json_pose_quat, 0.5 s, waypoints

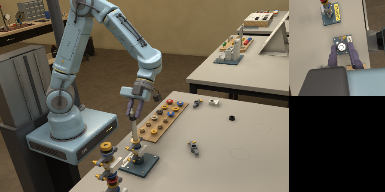R 462 -33 218, 0 -64 -77, -100 0 -1, 25. Base. Camera 911 -698 666, -47 77 -43, 87 49 -9
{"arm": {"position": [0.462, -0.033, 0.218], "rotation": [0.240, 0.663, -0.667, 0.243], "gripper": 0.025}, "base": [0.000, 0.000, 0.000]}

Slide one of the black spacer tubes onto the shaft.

{"arm": {"position": [0.462, -0.033, 0.138], "rotation": [0.241, 0.662, -0.666, 0.243], "gripper": 0.016}}
